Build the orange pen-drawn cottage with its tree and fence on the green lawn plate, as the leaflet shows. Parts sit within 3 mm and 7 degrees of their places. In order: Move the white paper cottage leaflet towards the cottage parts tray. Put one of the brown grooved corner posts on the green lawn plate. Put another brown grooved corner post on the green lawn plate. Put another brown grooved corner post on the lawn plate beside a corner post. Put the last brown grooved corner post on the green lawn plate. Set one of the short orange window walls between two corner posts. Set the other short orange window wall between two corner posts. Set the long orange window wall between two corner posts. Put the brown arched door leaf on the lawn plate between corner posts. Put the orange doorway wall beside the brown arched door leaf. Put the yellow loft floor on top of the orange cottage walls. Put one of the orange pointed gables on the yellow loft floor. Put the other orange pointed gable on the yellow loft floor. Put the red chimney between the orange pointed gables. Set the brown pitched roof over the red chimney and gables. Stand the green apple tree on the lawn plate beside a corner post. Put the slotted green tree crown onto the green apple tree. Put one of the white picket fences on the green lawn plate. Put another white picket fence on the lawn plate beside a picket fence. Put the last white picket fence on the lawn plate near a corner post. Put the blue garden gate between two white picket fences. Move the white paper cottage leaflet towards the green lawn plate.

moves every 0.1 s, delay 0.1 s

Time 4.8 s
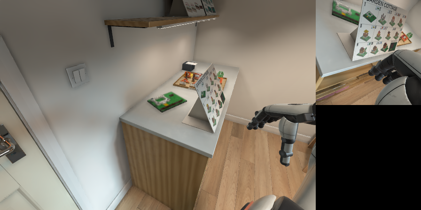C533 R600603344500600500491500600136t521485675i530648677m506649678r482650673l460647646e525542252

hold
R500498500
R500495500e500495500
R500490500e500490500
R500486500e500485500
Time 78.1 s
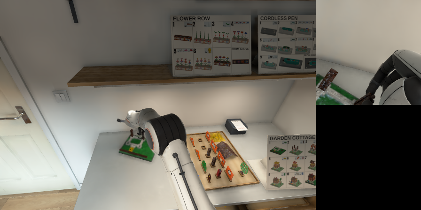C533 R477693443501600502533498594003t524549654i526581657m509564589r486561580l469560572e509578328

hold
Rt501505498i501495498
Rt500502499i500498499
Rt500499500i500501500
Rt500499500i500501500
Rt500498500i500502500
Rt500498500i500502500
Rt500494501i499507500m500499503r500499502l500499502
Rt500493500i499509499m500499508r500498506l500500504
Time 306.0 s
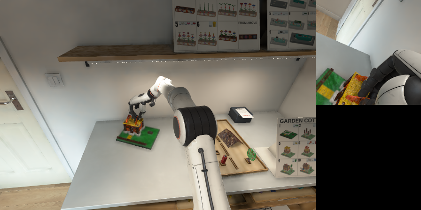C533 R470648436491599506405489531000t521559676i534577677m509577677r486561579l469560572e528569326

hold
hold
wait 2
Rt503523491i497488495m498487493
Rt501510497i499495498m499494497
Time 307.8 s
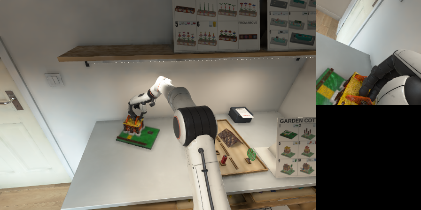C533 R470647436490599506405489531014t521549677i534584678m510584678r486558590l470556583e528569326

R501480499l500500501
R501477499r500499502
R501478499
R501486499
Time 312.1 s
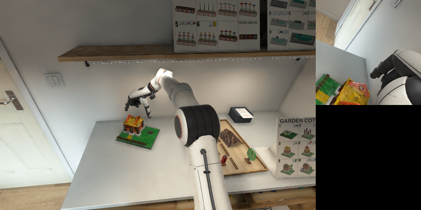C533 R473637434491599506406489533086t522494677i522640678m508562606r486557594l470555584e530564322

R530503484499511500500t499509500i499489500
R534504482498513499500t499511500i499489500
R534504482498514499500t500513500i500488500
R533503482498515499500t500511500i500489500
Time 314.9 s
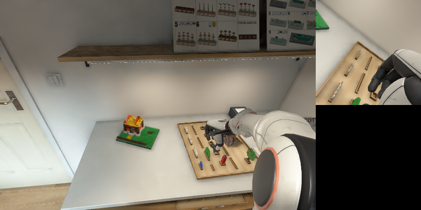C533 R576652381499600501487498599014t524541655i524592657m509561606r486557594l469556584e542540268

R533505483
R526503486
R517503491
R510502495
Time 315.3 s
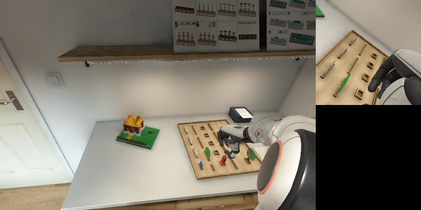C533 R588653375499600501487498599014t524541655i524592657m509561606r486557594l469556584e544541269

R505500497499500499500
R501499499
hold
hold
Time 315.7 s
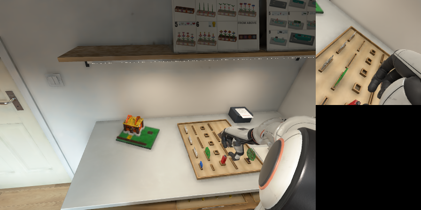C533 R591654374499600501487499599014t524541655i524592657m509561606r486557594l469556584e545541270

hold
hold
hold
R499500500
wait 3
R499503500
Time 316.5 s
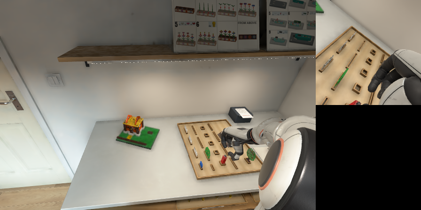C533 R591654374500600500487500599014t524541655i524592657m509561606r486557594l469556584e545541270

R499508500
R499515500
R499521500500501500500
R499525500
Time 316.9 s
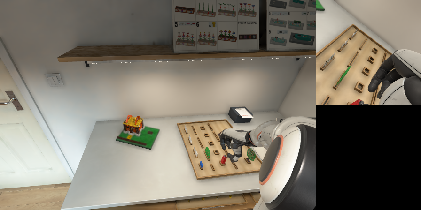C533 R590659374500600500488500599014t524541655i524592657m509561606r486557594l469556584e546541271

R500524500
R500518499
R499510499
R500503499
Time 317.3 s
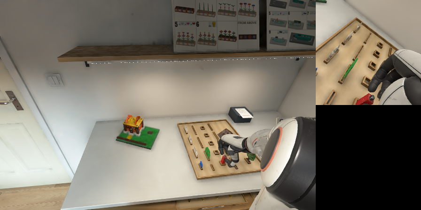C533 R590668374499600500488500599014t524541655i524592657m509561606r486557594l469556584e550542276

hold
hold
hold
Rt500505500i501495500
R499500500
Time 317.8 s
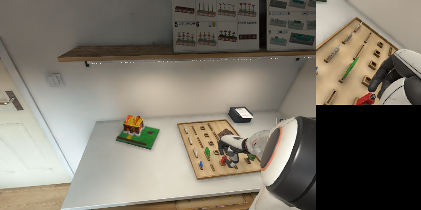C533 R590669374499600500488500599013t524542655i524592657m509561606r486557594l469556584e550542276

Ri501494500
Rt500502500i500495500
Rt500502500i500495500
Rt500502500i500494500
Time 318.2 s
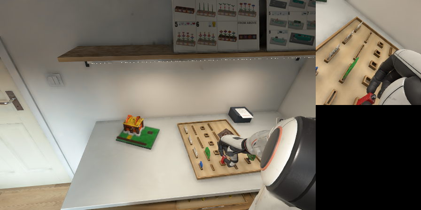C533 R590669374500600500488500599005t524547655i525585657m509561606r486557594l469556584e550542276

Rt500503500i501494500
Rt500499499i500499499
Rt500502498i500498498m500500499r500500499
Rt501505497i501495496m500500496r500500496l501500497
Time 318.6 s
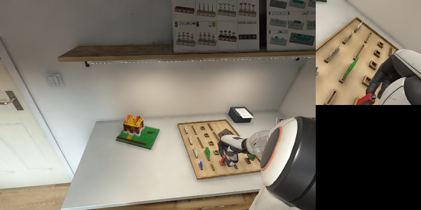C533 R590669374500600500488500599003t524547655i526582657m509561606r486557594l469556584e550542276

Rt501508497i501493496m500499495l501501496
Rt501507498i501494497m500500495r500500496
Rt501507498i501494498m500500495r500500496l501501496
Rm500500495r500500496
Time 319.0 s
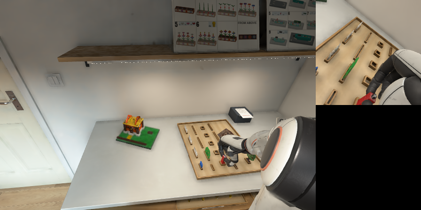C533 R590669374500600500488500599001t525549654i526581656m509561600r486557589l470557580e550542276

R500497499i501493497m500500496r500501496l501501497
R500493499m500500496r500501496l500501497
R500486500m500500496r500501496l500501497
R499478500m500500496r499501496l500501497
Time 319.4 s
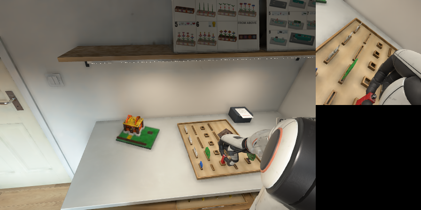C533 R590666374499600500488499599001t525549654i526581656m509561593r486558583l470558575e549542275

R494471502500501500500
R487467506500502500500m500502498r499502498l500501498
R479467510500502500500
R470470515500503500500
